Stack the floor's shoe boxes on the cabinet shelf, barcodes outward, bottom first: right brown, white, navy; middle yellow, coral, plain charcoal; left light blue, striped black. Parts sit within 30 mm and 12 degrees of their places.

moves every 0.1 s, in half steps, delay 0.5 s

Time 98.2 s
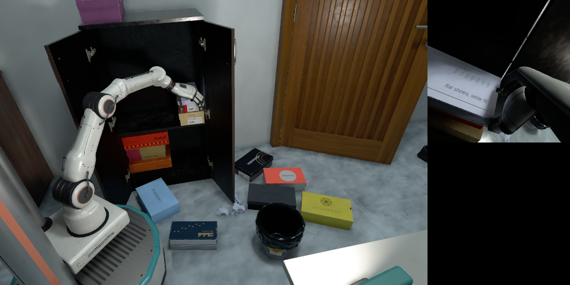C534 R454673610509597522599488511082t521515677i530618678m506619678r482619673l461622655e375610492

R510486438
R509486450
R507490462
R504492472
R501496484
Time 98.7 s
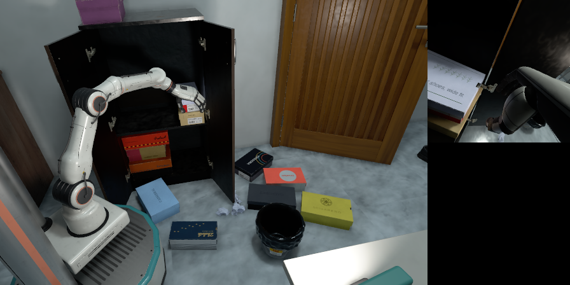C534 R457669595509597523599488511082t521515677i530618678m506619678r482619673l461622655e373601481

R500496492
hold
hold
hold
hold
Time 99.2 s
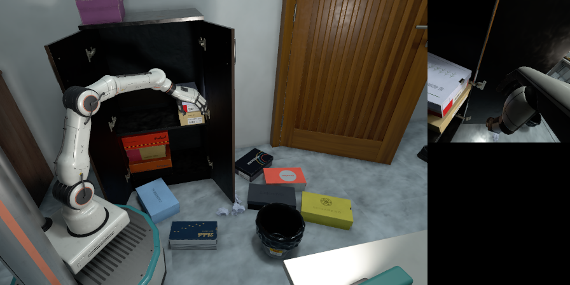C534 R459666584509597523599488511082t521515677i530618678m506619678r482619673l461622655e370596471

B497499496
B489497484
B479495468
B469493453
B461492442
B456491436
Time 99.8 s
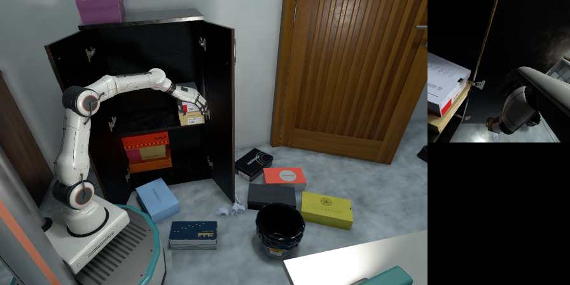C534 R459666583509597522599488511082t521515677i530618678m506619678r482619673l461622655e370595471

B455491434
B458491437
R500500500500500500500 B464492444
R500500500 B471493454
B480495470
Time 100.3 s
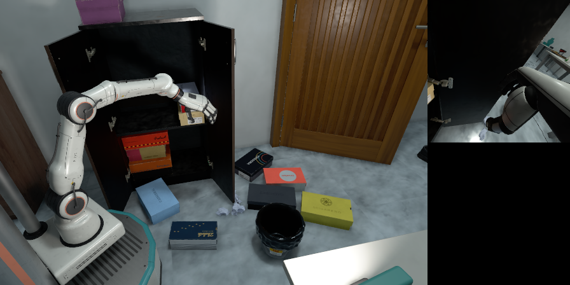C534 R475666553512597520599488498082t521515677i530618678m506619678r482619673l461622655e372595454

B491498486
hold
hold
hold
hold
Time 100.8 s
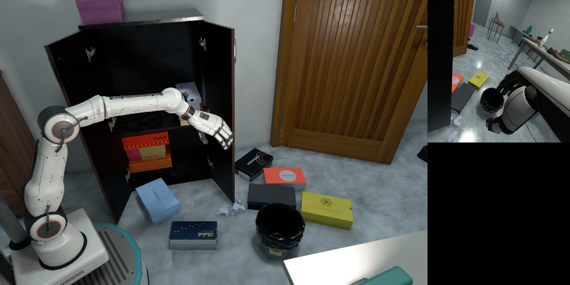C534 R492666501516597518596488476082t521515677i530618678m506619678r482619673l461622655e370595427

hold
R490516497500506500500t500498500i500502500m500502500r500502500l500502500
R482538497502514501500t500497500i500503500
R476562497501520502500t500492500i500508500m500507500r500508500l501503500
R472574496501524502500t500488500i500512500m500512500r500512500l501506499
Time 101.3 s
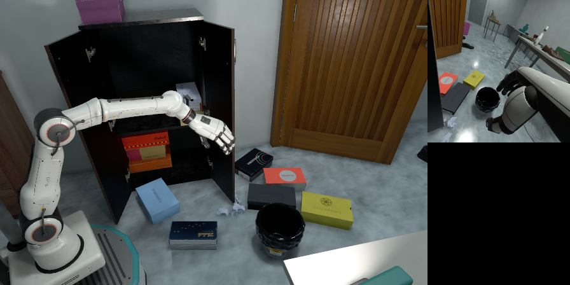C534 R494666495517597517596488474082t521515677i530618678m506619678r482619673l461622655e369595424

R466586494501528502500t500484500i500514500m500516500r500515500l500510497
R464592495501528504500t500484500i500514501m500516500r500516500l499515494
R464596495501530504500t501486499i500512500m500516500r500515500l500512495
R464596495501530504500t501484496i500516496m500516497r500516497l500510494
R464594494501530504500t500488495i500513495m500512496r500512496l499512493
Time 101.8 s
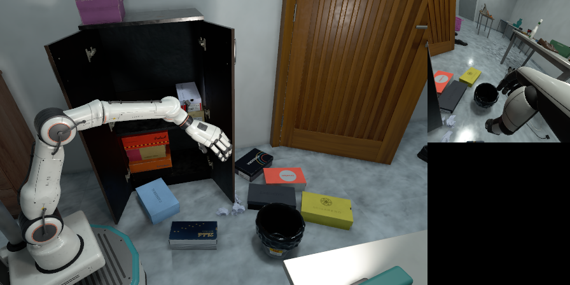C534 R490676494518597516592489462094t521509677i530624678m506624678r482625673l461626655e369596425

R464596494503530505500m500506498
R464596494503530503500
R465594492503530503500t500499500
R467594492503530503500
R467594492503530503500
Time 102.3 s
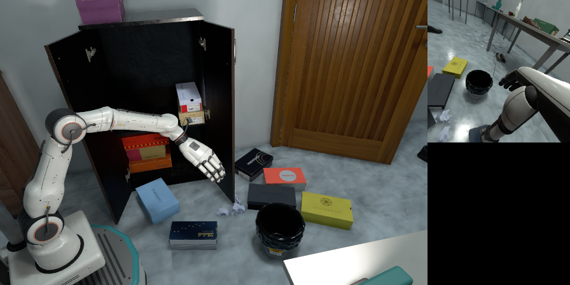C534 R480702493519597512578493438136t522483674i530649676m505651676r482652671l461644647e372600433

R465594492503530503500
R465594492503530503500
R465594492503530503500
R465594492503530503500
R467592492503528503500
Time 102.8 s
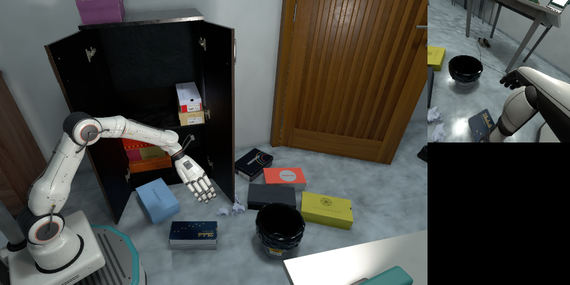C534 R471729491520598510556497418136t521478672i530655673m505655675r482656669l460652642e378609444

R467594490503528503500
R469590491506528502500
R469584491506526502500
R475572493504524501500
R481558494502520501500
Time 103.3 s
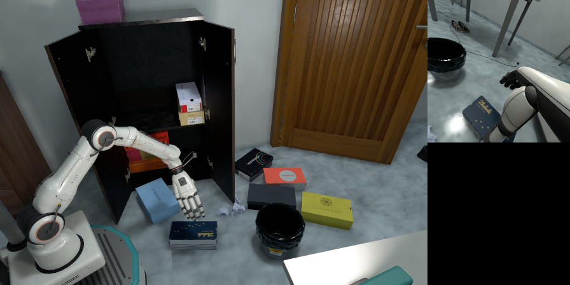C534 R461756489520598506530500405136t521478672i530655673m505655675r482656669l460652642e384623455

R487544494502514501500
R490530497504508501500
R496514499502504501500
R499504498502502501500
hold
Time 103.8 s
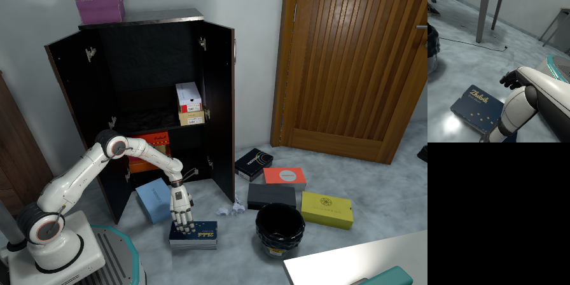C534 R453779487521598504504503400136t521478672i530655673m505655675r482656669l460652642e389638463

hold
R500498500
hold
hold
hold
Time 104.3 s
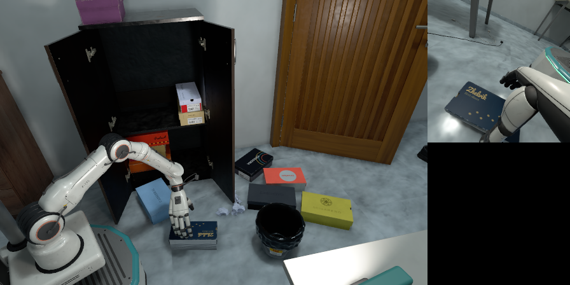C534 R452785486521598504498505400136t521478672i530655673m505655675r482656669l460652642e391644464

R502498501
hold
R502498501
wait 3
R500516500
R502536501
R502550499
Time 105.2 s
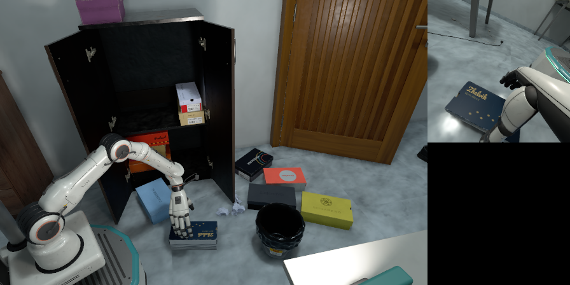C534 R452785486521598504498505400136t521478672i530655673m505655675r482656669l460652642e391644464

R504554501500500500500
R502550501
R502542501
R502532501
R500528500
R500524500
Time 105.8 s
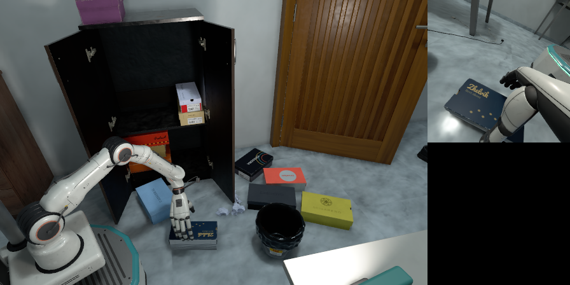C534 R453792486521598504498505400136t521478672i530655673m505655675r482656669l460652642e392650466

R500520500
R499512498
R500502500
hold
Rt500503501i500498501m500497501r500498502l500494504
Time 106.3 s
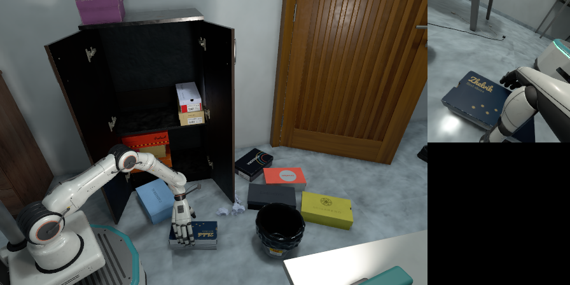C534 R453804486521598504498504400136t521478672i530655673m505655675r482656669l460652642e394660467

Rt500508504i500493504m500491503r500492504l500490506
Rt500511505i500490505m500488503r500488503l500494504
Rt500511503i500488503m500490501r500489501l500498501
Rt500503501i500498501m500502500r500496500l500499501
Rt500509502i500497501m500503500
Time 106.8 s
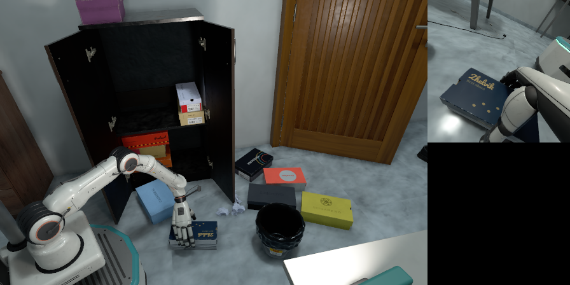C534 R453807486521598504498504400136t521479672i530654673m505655675r482656669l460652643e394663468

Rt500524503i500486502m500493500r500499500l500499501
Rt501534503i499479503m500487500r500494500l500495502
Rt501532503i499480503
Rt500531502i499482503m500492501r500495500
Ri500483502r500495501l500496502
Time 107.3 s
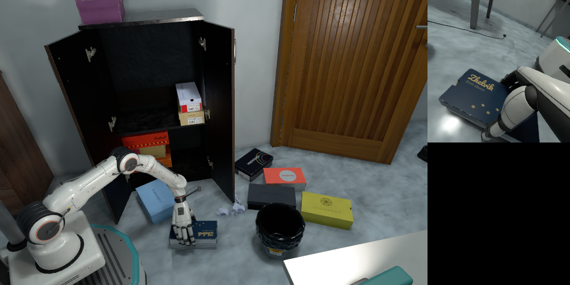C534 R453807486521598504498504400135t521490677i530646678m505645678r482643672l460643648e394663468

R500500500t497532501
Rr500496501
hold
hold
R500496500
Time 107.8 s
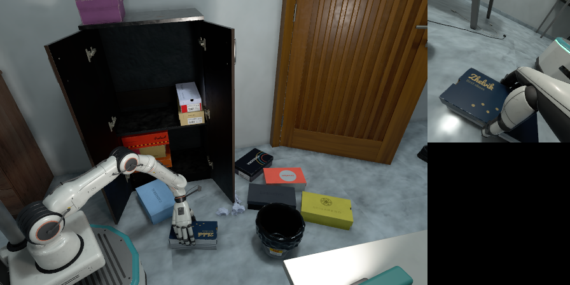C534 R453807486520598504498504400120t524497678i530639679m505638678r482638672l461639650e394663468

R500490500t496531501m501493500l500498501
R500484500
R500482500
R500480500
R500478500
R502480501
R500486500
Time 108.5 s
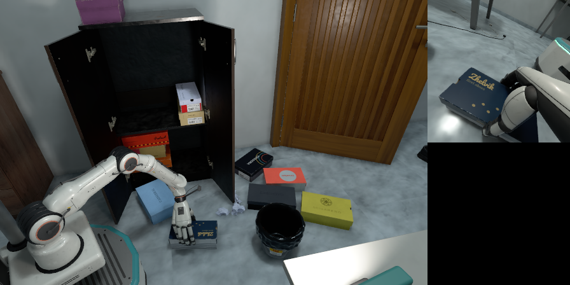C534 R453806486521598504498504400119t522498678i530638678m505638678r482638673l460639650e394662468

R499492498r501497500l500499501
hold
hold
hold
R500476500
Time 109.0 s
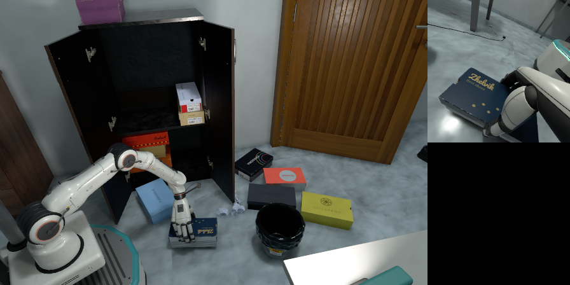C534 R453801487521598504498505400119t522498678i530638678m505638678r482638673l460640650e394658467

R500450500
R501428502
R498420499
R499412498
R497408495500496500500
R496402493498490499500
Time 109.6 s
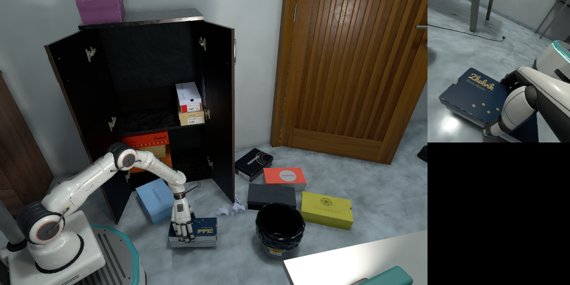C534 R453799486521598504498504400119t522498678i530638678m506638678r483638673l461640650e393656467

R493400489498486501500
R491396489500484500500
R491392487500482500500
R491390487498480499500t497530502r500496501l499499501
R491392487498480499500
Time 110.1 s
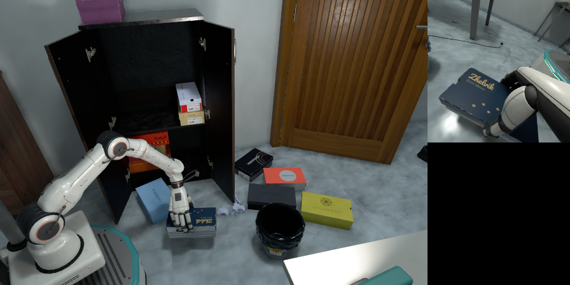C534 R453777486521598505500505400119t522498678i530638678m506638678r483638673l461640650e389637462

R489394486498482499500i501484503l499500500
R491392487498482499500l500502499
R491394487499480502500
R491394487499480502500
R491392487498482499500
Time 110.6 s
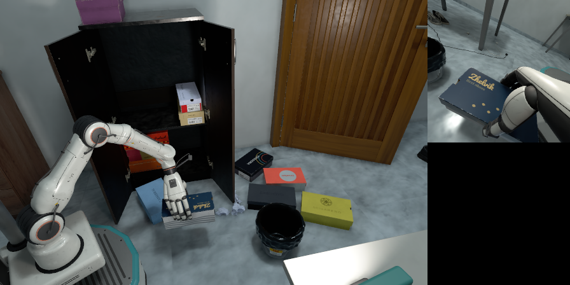C534 R450748483520598508517505402119t521498678i530638678m506638678r483638673l460640650e379615450

R491392487498482499500t501530502i499484502r500496500
R491392487500480500500
R493394488500480500500
R491392487500480500500
R491394487500482500500t502530502r500495501
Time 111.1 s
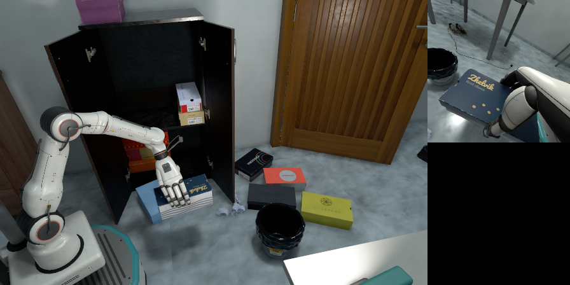C534 R448719480518598512535505406120t519498678i531639679m506639678r483639673l460643648e366598434

R491392487500482500500
R491392487500480500500
R493394488500480500500
R493394488500480500500
R491396489500482500500
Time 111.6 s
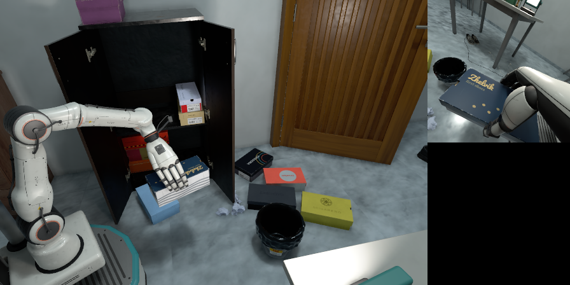C534 R445689476515598515552505415119t520498678i530639678m506639678r483639673l460643648e353589417

R491402489500482500500
R493416489500484500500
R497432491500488500500
R498448493500492500500
R497464495500494500500
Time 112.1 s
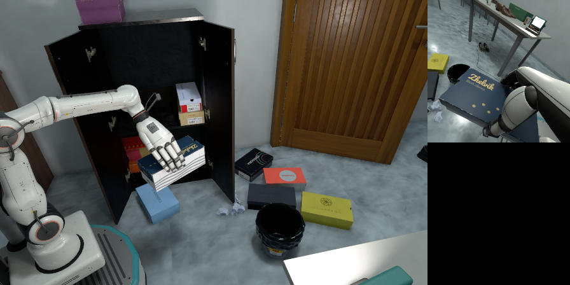C534 R443660473512598518568505426119t521498678i530639678m506639678r483639673l460643648e342586404

R499480498
R500490500
Rt502530502r499496501l500499501
hold
R499498498
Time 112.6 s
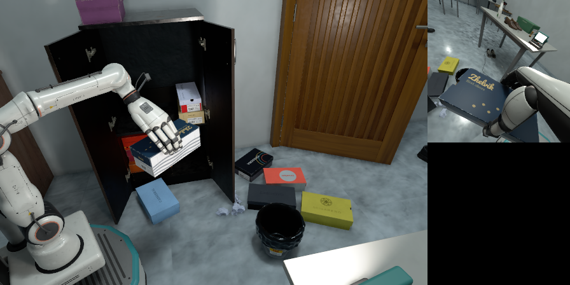C534 R441639471510598519577505436119t521498678i530639678m506639678r483639673l460643648e338586399

R499498498500498500500l500498501
hold
hold
hold
Rt499530502i500483503r500497500 B504497504
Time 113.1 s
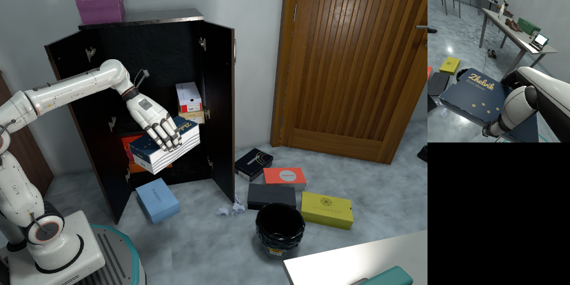C534 R441636471509598519578505437119t522498678i530639678m506639678r482638673l460641649e337586399

B510492512
B517487521
B523482529
Rt498530501r500496501 B530477536
B536472543
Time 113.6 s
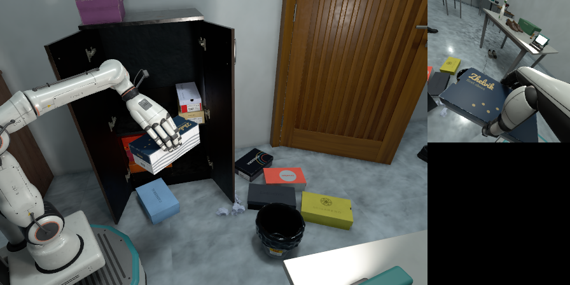C534 R440636471509598519578505438119t523498678i530639678m506639678r482638673l460640650e337586399

B541469550
B545466556
B548464560
B553461564
B554460565
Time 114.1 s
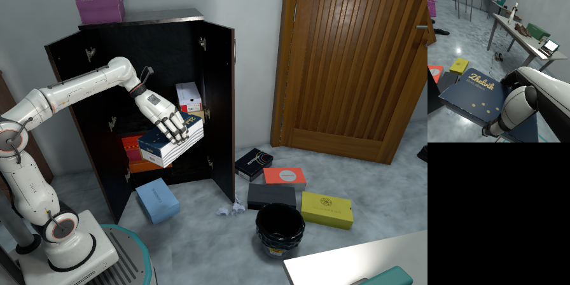C534 R447636482507598520584505446119t523498678i530639678m506639678r482638673l460640650e349586400

Rt497529502r501497500 B556459568
B556460568
R500498500 B556460568
B554461565
B551462563
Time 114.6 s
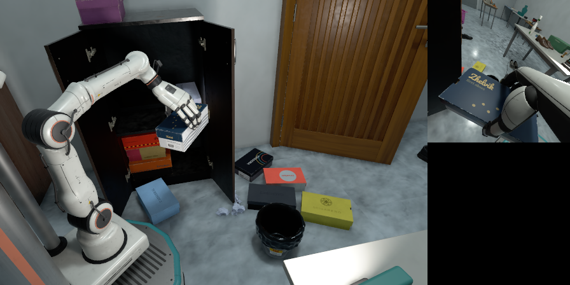C534 R456636509503598521594505467119t523498678i530639679m506639678r482638673l460640650e379586406

B547465558
B543468553
B538471547
B532475540
B526480533
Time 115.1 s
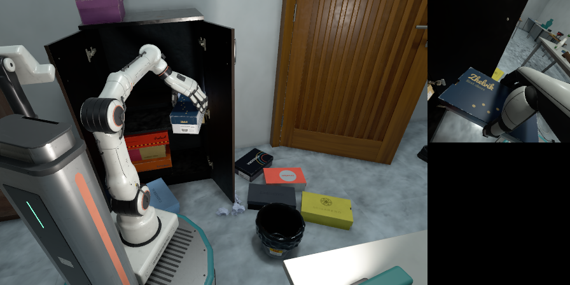C534 R459636542497598521600505492120t521498678i530639679m506639678r483638673l460640649e410586423

B520485525
B513489516
Rt500530502r500496500l500499500 B506494508
hold
hold
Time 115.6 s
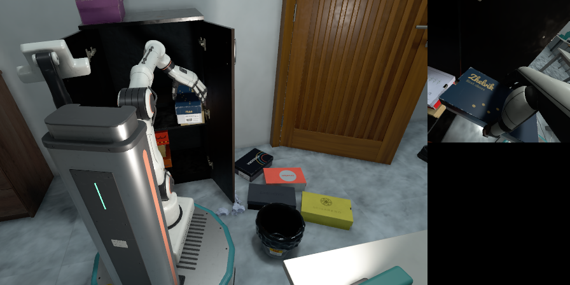C534 R456636564493598520599505510120t521498678i530639679m506639678r483638673l460640649e431586440

hold
hold
R491498516498498499500
R481498536496496499500
R481500557
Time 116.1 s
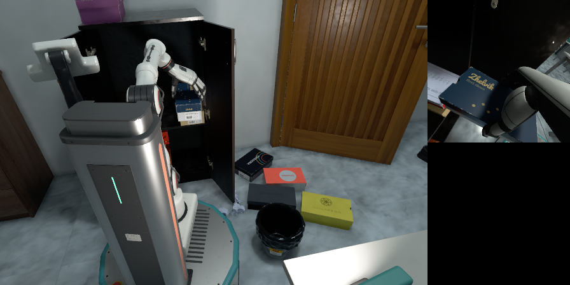C534 R455636569492598519599505514120t523497678i530639679m506638678r483638673l461639650e436586445

R485500571t497530501r500496501
R487500580
R488500582
R488500582
R490500583
